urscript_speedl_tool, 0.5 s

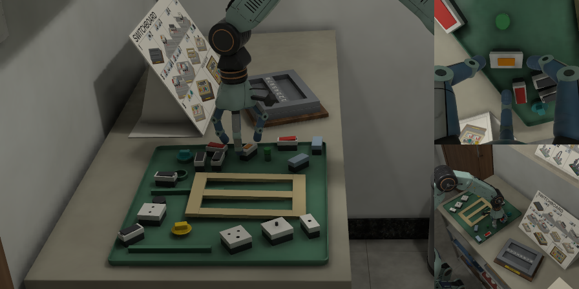R -15 729 1470, 1 100 -1, -91 0 -42, 66, tips 0 -42 147, 35 20 147, -35 20 147. Base. Camera 770, -4 45 89, 100 9 0

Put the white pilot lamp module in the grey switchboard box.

speedl(in_tool([0.000, -0.001, 0.011, 0.00, 0.00, 0.00]), a=5)
rq_move(175)
set_thumb([0.000, 0.024, -0.003])
set_index([-0.025, -0.013, -0.006])
set_middle([0.023, -0.013, -0.005])
set_base([0.000, 0.000, 0.000])
